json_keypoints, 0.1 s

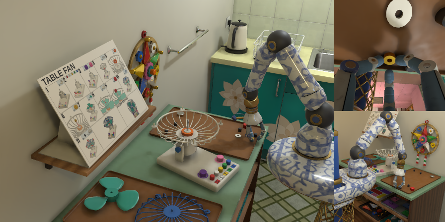R 326 -172 21, -20 -3 -98, -36 -93 11, 24, tips 0 -20 146, 18 10 146, -17 10 146. Base. Camera 114 1444 1007, 35 -81 -47, -91 -41 2
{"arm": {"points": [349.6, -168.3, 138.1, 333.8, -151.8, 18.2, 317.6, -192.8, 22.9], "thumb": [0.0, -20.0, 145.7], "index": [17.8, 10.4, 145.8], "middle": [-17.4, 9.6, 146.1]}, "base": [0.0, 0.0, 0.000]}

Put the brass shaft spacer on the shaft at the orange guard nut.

{"arm": {"points": [349.8, -168.1, 136.9, 330.5, -159.9, 18.0, 320.7, -184.7, 20.9], "thumb": [0.0, -15.0, 144.7], "index": [11.8, 6.4, 143.8], "middle": [-10.4, 6.6, 144.1]}}
